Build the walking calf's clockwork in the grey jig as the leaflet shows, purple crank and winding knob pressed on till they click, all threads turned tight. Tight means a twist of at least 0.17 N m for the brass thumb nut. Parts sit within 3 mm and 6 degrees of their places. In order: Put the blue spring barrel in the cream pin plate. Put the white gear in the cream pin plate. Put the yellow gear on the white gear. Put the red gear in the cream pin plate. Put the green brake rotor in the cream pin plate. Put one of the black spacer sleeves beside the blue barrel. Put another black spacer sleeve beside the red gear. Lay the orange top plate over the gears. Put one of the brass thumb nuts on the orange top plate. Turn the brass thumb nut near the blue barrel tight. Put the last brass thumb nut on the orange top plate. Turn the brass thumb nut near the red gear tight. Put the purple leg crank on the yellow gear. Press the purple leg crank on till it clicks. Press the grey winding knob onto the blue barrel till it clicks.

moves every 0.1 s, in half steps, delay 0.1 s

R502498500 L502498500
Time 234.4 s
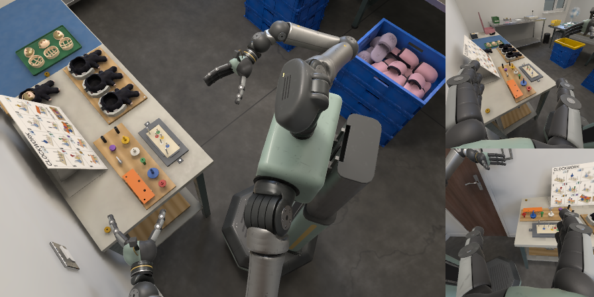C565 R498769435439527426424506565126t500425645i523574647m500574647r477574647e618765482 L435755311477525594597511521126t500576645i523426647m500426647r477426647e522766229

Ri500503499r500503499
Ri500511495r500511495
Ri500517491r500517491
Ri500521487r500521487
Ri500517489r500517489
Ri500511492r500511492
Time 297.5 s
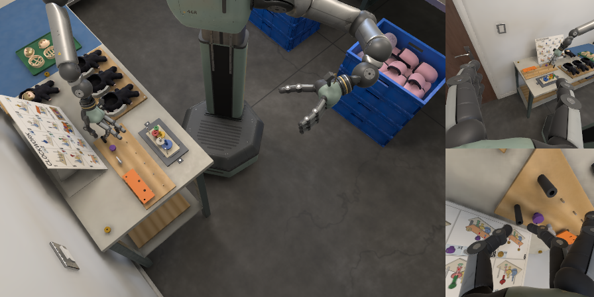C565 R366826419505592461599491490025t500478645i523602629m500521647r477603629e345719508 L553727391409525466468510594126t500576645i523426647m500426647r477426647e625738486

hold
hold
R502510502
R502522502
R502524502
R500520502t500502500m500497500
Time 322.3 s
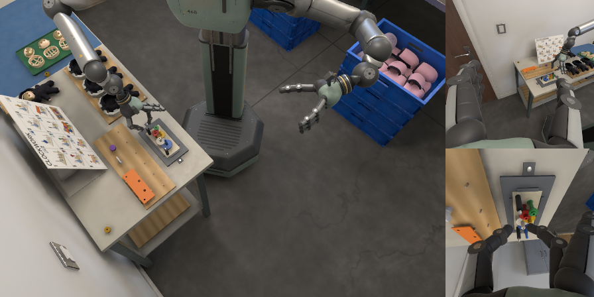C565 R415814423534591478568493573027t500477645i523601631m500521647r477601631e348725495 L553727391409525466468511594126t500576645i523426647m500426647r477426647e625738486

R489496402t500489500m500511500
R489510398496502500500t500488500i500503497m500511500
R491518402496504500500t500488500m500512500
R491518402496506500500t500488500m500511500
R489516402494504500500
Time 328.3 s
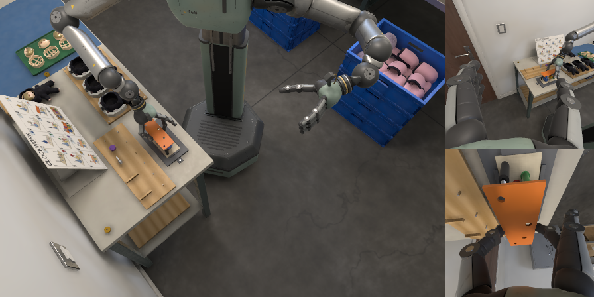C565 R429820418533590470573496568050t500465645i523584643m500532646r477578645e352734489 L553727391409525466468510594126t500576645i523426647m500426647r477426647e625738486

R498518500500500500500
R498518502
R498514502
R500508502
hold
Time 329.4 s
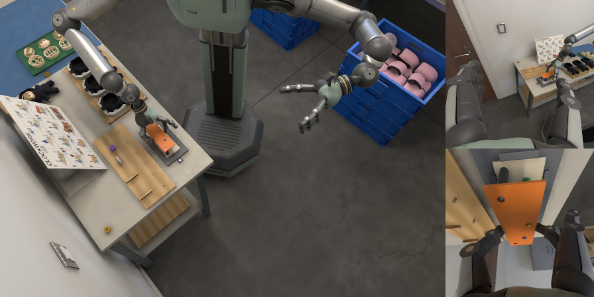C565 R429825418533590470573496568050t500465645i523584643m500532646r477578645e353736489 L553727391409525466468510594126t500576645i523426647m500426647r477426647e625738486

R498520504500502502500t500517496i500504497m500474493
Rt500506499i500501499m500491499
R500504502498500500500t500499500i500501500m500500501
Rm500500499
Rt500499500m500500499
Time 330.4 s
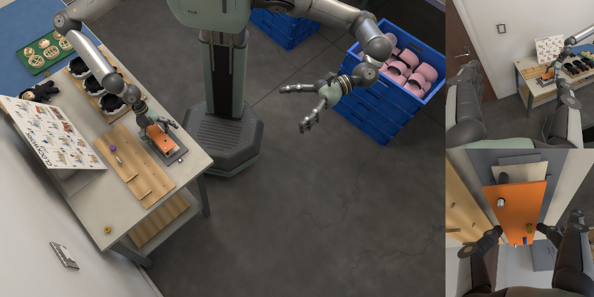C565 R429828419532590469574497568063t500459645i523590639m500539646r477587640e354737489 L553727391409525466468510594126t500576645i523426647m500426647r477426647e625738486

Ri500509493r500513491
R500484502i500505496
R500464502i500504497r500505496
R498438500i500504497r500503497
R498418500
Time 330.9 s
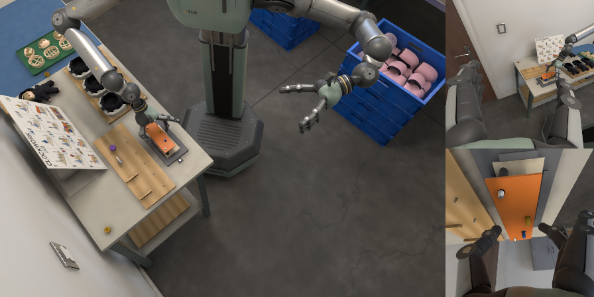C565 R429821418532590469574497567065t500458645i523598633m500540646r477601630e352734489 L553727391409525466468510594126t500576645i523426647m500426647r477426647e625738486

R500406502i500504496r500502499
R500406502
R500422502i500504496
R500440502i500503498
R500464502
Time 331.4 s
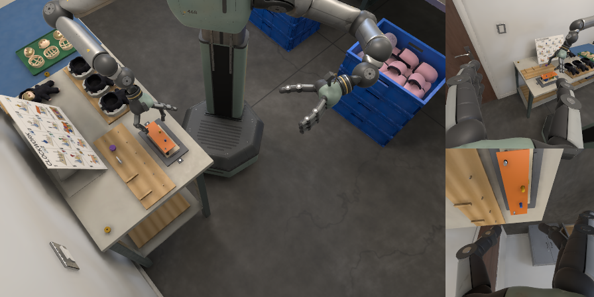C565 R429800418532590469574497568065t500458645i523599632m500540646r477603629e350726488 L553727391409525466468510594126t500576645i523426647m500426647r477426647e625738486

R500486502502498500500i500504496
Ri500502498
R498500500500500500500
hold
hold
hold
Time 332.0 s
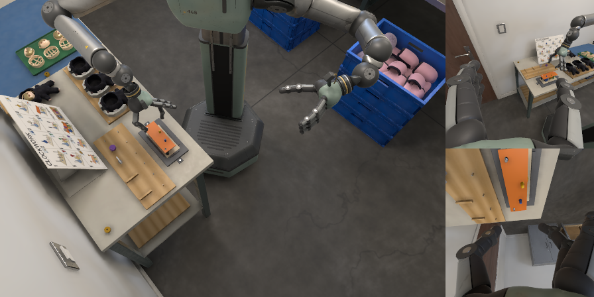C565 R429797418532590470573496568065t500458645i523603629m500540646r477603629e350725487 L553727391409525466468510594126t500576645i523426647m500426647r477426647e625738486

B501501500
B504506500
B510515499
B518525498
B525533498
B530541498
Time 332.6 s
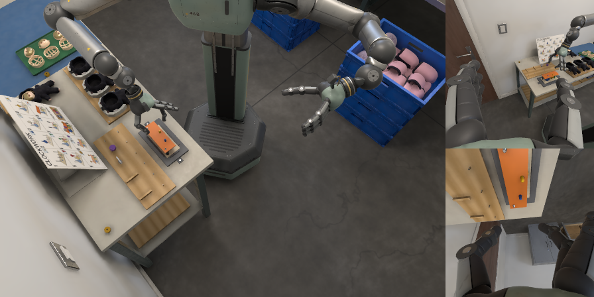C565 R432797414532590470574496568065t500458645i523603629m500540646r477603629e355725483 L556726387409526467468511594126t500576645i523426647m500426647r477426647e630737480

B534547497
B536550496
B538552496
B537551497
B536549497
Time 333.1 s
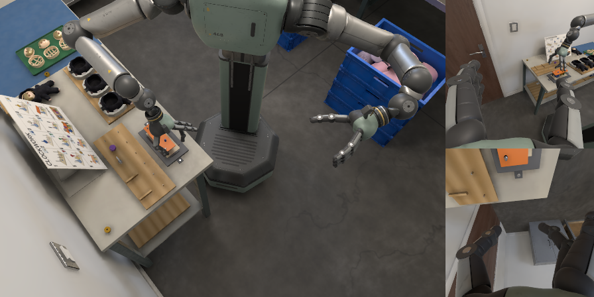C565 R453797390532590470574496567065t500458645i523603629m500540646r477603629e375725461 L577727361409525468469510595126t500576645i523426647m500426647r477426647e651738455

B532544497
B528539497
R496498506 B523532498
B518524499
B510514499
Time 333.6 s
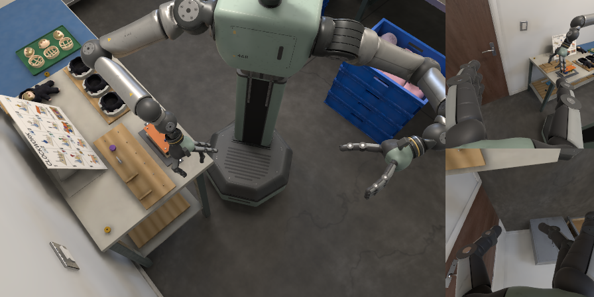C565 R473797368531590469575496566065t500458645i523603629m500540646r477603629e396725439 L596727338408525469471510595126t500576645i523426647m500426647r477426647e671738431

B503505500
hold
hold
hold
hold
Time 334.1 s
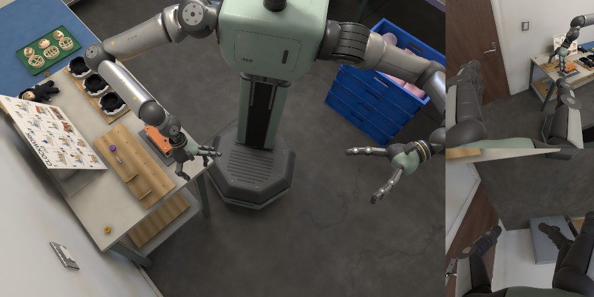C565 R473797367531590469575496566065t500458645i523603629m500540646r477603629e397725438 L597726337408525469471511595126t500576645i523426647m500426647r477426647e672738430

hold
hold
hold
hold
hold
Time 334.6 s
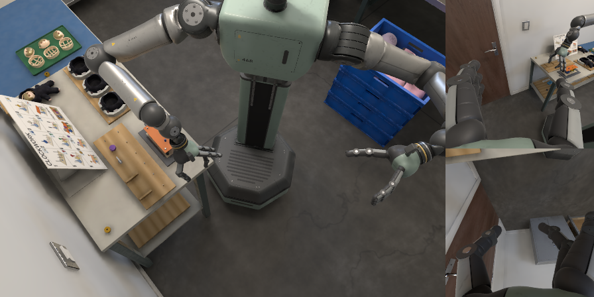C565 R474797366531590469575496566065t500458645i523603629m500540646r477603629e397725437 L598727336408525469471510595126t500576645i523426647m500426647r477426647e672738429

R480504493500506500500t500502500m500497500
R457508481498512500500t500506500m500494500
R433512470496520500500t500509500m500491500
R419516465496524500500t500512500m500489500
R409520463498526500500t500501500m500499500
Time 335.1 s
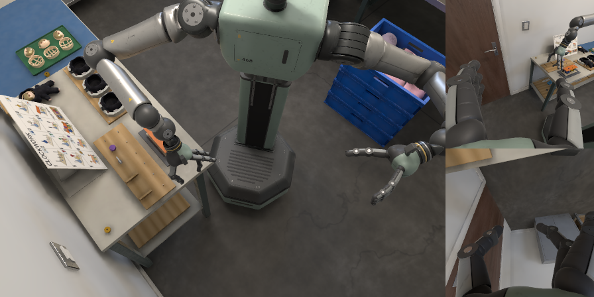C565 R463800361527589465582498557053t500464645i523603629m500534646r477603629e395723443 L598727336408525469471510595126t500576645i523426647m500426647r477426647e672738429

R407520459496528498500t500506499i500498502m500490498r500498502
R407518457496528500500t500501500i500501500m500499500r500499500
R409518459496528500500t500505500m500496500
R407518459496528500500t500504500m500498501r500501499
R407520461496528500500t500504499i500499500m500493499r500502498
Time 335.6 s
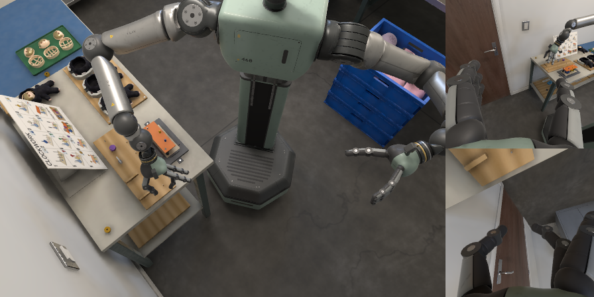C565 R438805349518588457594498534041t500470645i523602629m500528646r477599632e395723446 L598727336408525469471510595126t500576645i523426647m500426647r477426647e672738429

R409518459496528500500t500512497i500497502m500481495r500501499
R407518457496528500500t500502500i500501499m500500501r500503497
R409518459496528500500i500502498m500505502
R411520459496528502500i500505495r500504496
R409520459496528502500i500504496r500503498e509510470
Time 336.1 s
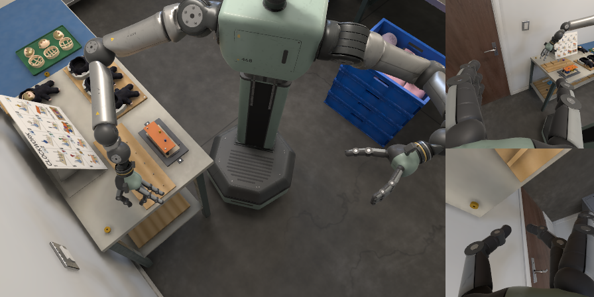C565 R412811337506587451600498509031t500475644i523598633m500523647r477599633e396726442 L598727336408525469471510595126t500576645i523426647m500426647r477426647e672738429

R411518459496528500500i500503498
R411518459496528500500r500504496
R413522461496526500500i500504496
R423536465496522500500
R441550474498518502500
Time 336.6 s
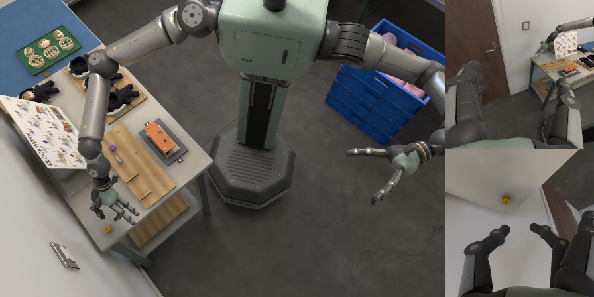C565 R388817325494585448599498484034t500474644i523601631m500525647r477602630e401731431 L598727336408525469470510595126t500576645i523426647m500426647r477426647e672738429

R470554487498510502500
R492544498
R500524504
R502506504
R502498502500502500500
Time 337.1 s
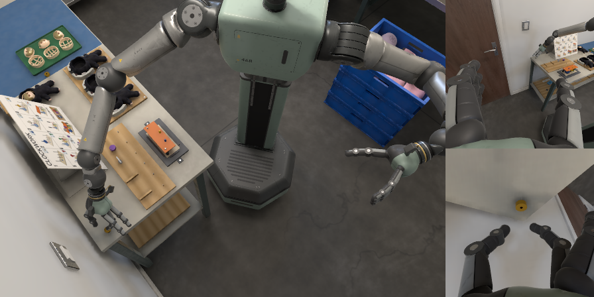C565 R382828322490585448598498478034t500474644i523602629m500525647r477603629e404736427 L598727336408525469471510595126t500576645i523426647m500426647r477426647e672738429

hold
R500498500
hold
hold
hold
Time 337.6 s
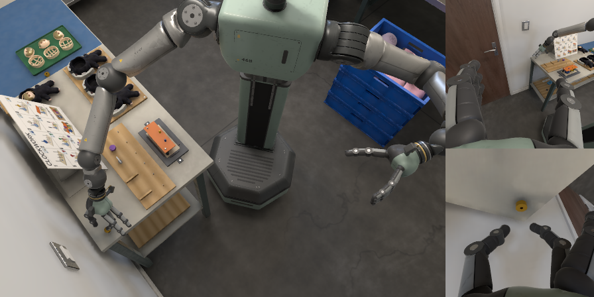C565 R382828322489585448597498477034t500474644i523602629m500525647r477603629e405736426 L598727336408525469471510595126t500576645i523426647m500426647r477426647e672738429

hold
R506506500
R512514498
R512526500
R504534502
R500532504
R500524502
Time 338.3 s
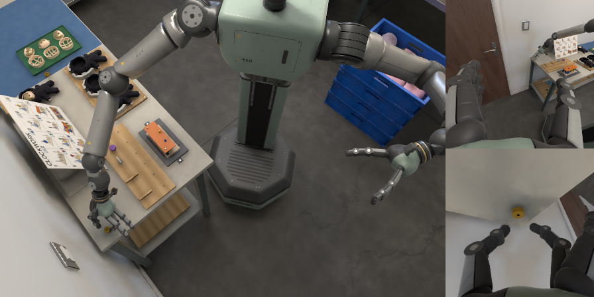C565 R384834321489585448597499477034t500474644i523602629m500525647r477603629e407738425 L598727336408525469471510595126t500576645i523426647m500426647r477426647e672738429

R500512502
hold
hold
hold
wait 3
R500510502
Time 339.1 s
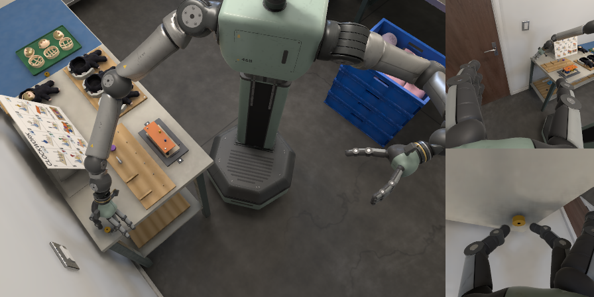C565 R384837321489585448597498477034t500474644i523602629m500525647r477603629e408740423 L598727336408525469471510595126t500576645i523426647m500426647r477426647e672738429

R498520502t500501501m500498500
R500516502t500504501m500494500
R500504502
Rt500505500m500494500
Rt500506500m500494500
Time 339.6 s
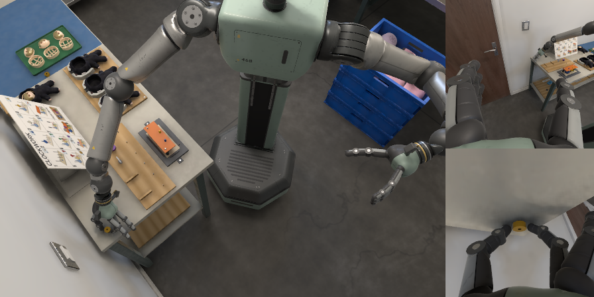C565 R384840321489585448597498477027t500476645i523602629m500520647r477603629e410742422 L598727336408525469471510595126t500576645i523426647m500426647r477426647e672738429

Rt500506500m500494500
Rt500501499m500498499
Rt500506497i500498502m500489495r500498502
Rt500512495i500495504m500481491r500495504
R500496502t500517493i500494505m500476489r500494505
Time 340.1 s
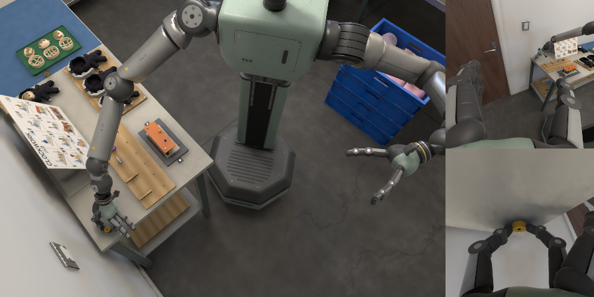C565 R384840321489585448597498477019t500479645i523601630m500516646r477601630e410742422 L598727336408525469471510595126t500576645i523426647m500426647r477426647e672738429

R500482502t500514495i500494505m500481492r500494505
R500466502t500509497i500494505m500489496r500494505
R502444504t500507498i500493505m500491497r500493505
R508426510i500493504r500493504
R527418525i500493504r500493504
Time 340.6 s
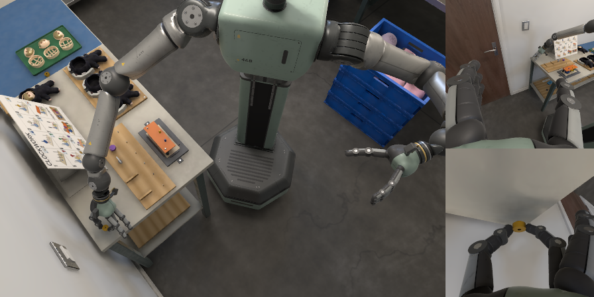C565 R384830322489585448597499477019t500480645i523591638m500517646r477591638e405737427 L598727336408525469471510595126t500576645i523426647m500426647r477426647e672738429

R545420543i500493504r500493504
R562428556t500508497i500493504m500489496r500493504e464456563
R570438562t500510497i500494504m500487496r500494503
R574442566t500511496i500494503m500484494r500494503
R574444566t500513495i500495503m500482493r500495503
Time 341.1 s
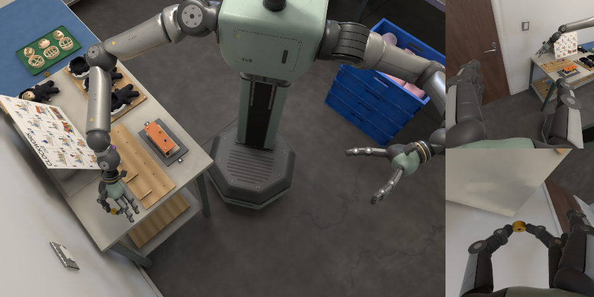C565 R400811336489585448597499477019t500480645i523582643m500516646r477582643e396726445 L598727336408525469471510595126t500576645i523426647m500426647r477426647e672738429

R574444566t500514495m500480492
R574444564t500515494m500478490
R574444566
R572448564t500515494r500499500
R566462558
